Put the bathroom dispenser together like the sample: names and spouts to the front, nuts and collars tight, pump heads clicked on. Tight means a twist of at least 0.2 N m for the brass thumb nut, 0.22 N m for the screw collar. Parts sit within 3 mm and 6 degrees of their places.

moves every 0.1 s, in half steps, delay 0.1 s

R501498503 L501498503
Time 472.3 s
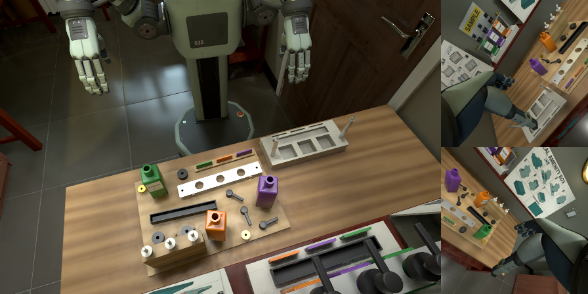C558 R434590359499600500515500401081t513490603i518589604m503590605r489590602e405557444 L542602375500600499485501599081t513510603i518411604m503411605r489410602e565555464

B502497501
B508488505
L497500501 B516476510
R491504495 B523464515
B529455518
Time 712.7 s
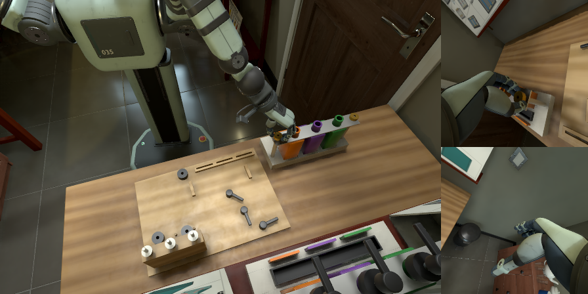C558 R345570322500600500477500403081t513490603i518589604m503590605r489590602e329537406 L540645352501600500405501530020t513476604i519444605m505443605r491466553e479541383

L499500502501584503500i500503499m500504499r500500498e559484531
L501500503499602502500i500504499r500500498e576490536
L501498503497604501500t500494498m500505499r500500498
L500498500499606502500t500493498m500505499r500499498
L500498500500612500500t500491498m500505499r500499498
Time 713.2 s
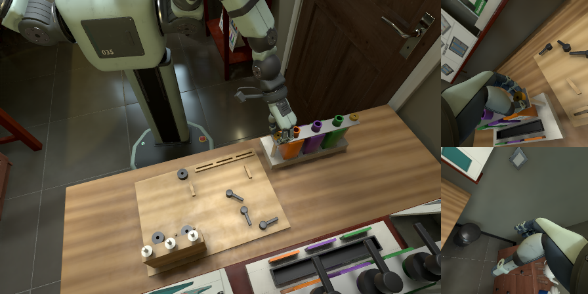C558 R345570323500600500477500403081t513490603i518589604m503590605r489590602e329537406 L540645352500600501460499592018t513475604i520446605m505444605r491466549e501539395

L500498500498616499500t499493498m500504499
L498498499497616501500t499491498r500499499
L498498499498616499500t499489497r500499499
L498498499498618499500
L498498499500618500500r500499499
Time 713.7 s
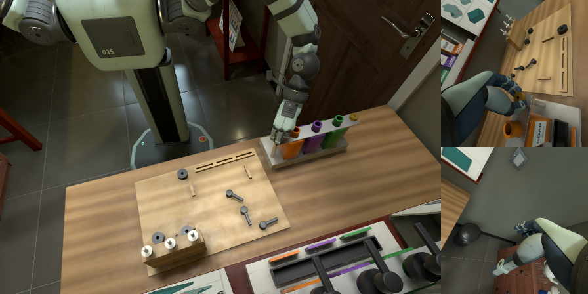C558 R345570323500600500477500403081t513490603i518589604m503590605r489590602e329537406 L540645352501600499549500587018t514476604i520446605m505445605r491465548e518546400

L498496499500616500500t499490498
L496496499500616500500t499495499i500501500m500502500
L496498499500616500500t500501500i500501500m500500499r500501501
L496498499501558498500i500499500m500499500
L496498499501468498500t499500500
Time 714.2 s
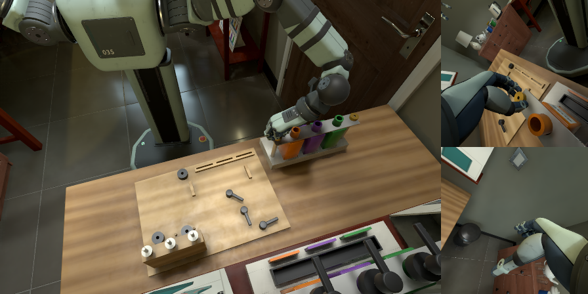C558 R345570322500600500477500403081t513490603i518589604m503590605r489590602e329537406 L540645352500600499600500504020t515478605i521445605m505444605r491465548e530566394

L494496500500406500500t499501500i500499500m500498500
L495496502500388500500t499501500i500498500m500498500
L497498503500386500500t500504499i500495500m500495500
L497500501500384500500t500506499i500494500m500494500r500501504e455434523
L498500499500384500500i500495500
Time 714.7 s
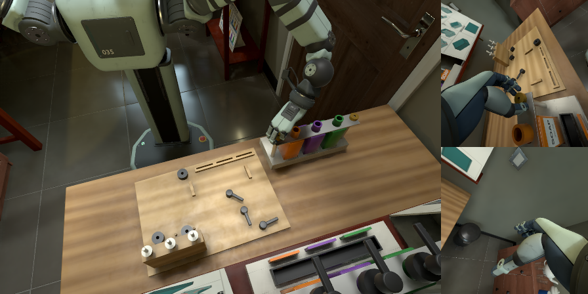C558 R345570323500600500477500403081t513490603i518589604m503590605r489590602e329537406 L540645352500600499555501584030t513483604i520441605m505440605r491465549e520549399

L500498500501384498500t499502500i500497500r500501505
L499498502501386498500r500500504
L499498502501386498500m501500500r500500504
L499500502500390500500t500496500i499503500m501503500
L497500501500394500500t500493500i499507500m500507500r500500501e398490448
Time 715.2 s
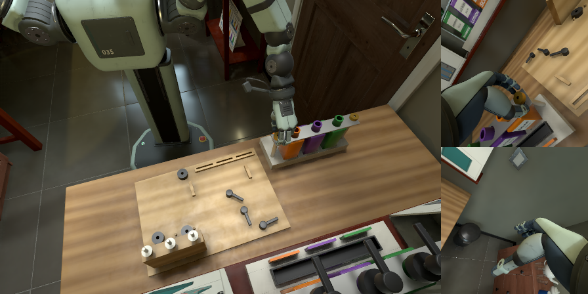C558 R345570323500600500477500403081t513490603i518589604m503590605r489590602e329537406 L540645352500600501457499590033t513484604i520438605m505438605r491466555e501539395

L498498499499398497500t500493500i500504500m500505500
L500498500499400497500t500496500i500504500m500505500
L500498500498412499500t500497500i500504500m500505500
L500500500500482500500t500497500m499500500
L499502502502560501500t499500500i500499500m500501499e541492516
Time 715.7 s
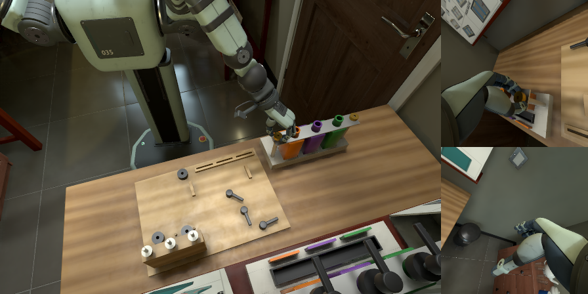C558 R344570322500600500477500403081t513490603i518589604m503590605r489590602e329537406 L540645352501600500410501543020t513477604i520445605m505443606r491466556e481541384

L500500504501598503500t500496499i500500499m500504498r500500499e583486536
L502498505499604502500t501493498i499503499m500506498r500500497
L500498500497606501500t501491497m500506498
L500498500497612501500i499505499m500506498
L500498500498616499500t499491497r500500498
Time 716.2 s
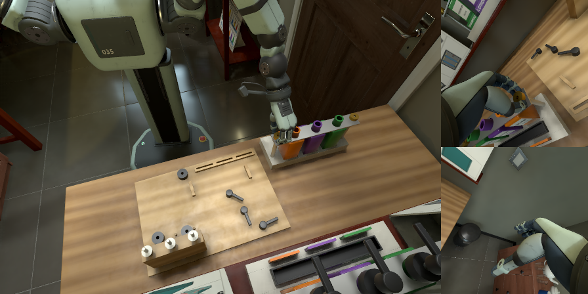C558 R345570323500600500477500403081t513490603i518589604m503590605r489590602e329537406 L540645352500600500480500598018t514476604i519445605m505444605r491466553e506540397

L498498499498616499500t499490498r500500498
L498496499498616499500m500504499r500500498
L498496499500616500500r500500498
L498496499500616500500
L498496499500616500500t499490497i500502500r500500498
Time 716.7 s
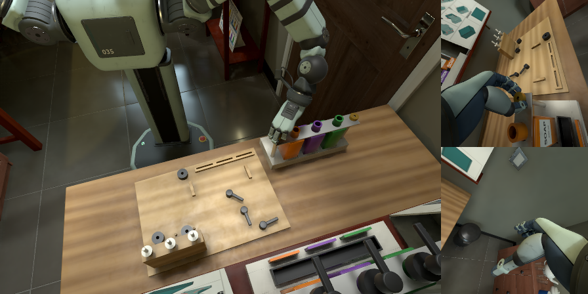C558 R345570323500600500477500403081t513490603i518589604m503590605r489590602e329537406 L540645352501600500574500567019t513477604i519446605m505445605r491466550e523553397

L498496499500616500500t499495499i500501500m500502500r500500499
L496498499500616500500t499500500i500500499m500500499r500500501
L498498499498586499500t500501500i500500499m500499500
L498496499499542497500i500499500
Lt499501500i500499500m500499500
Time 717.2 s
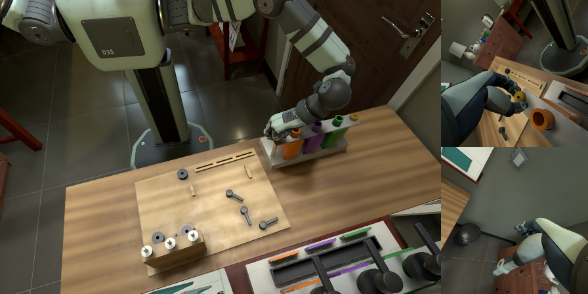C558 R345570322500600500477500403081t513490603i518589604m503590605r489590602e329537406 L540645352500600498600500494021t514478605i520444604m505444605r491466550e530567393

Lt500502500i500499500m500498500
Lt500506500i500495500m500494500r500500501
Lt499505500i500494501m500494500r500500503
Lm500495500r500500504
hold
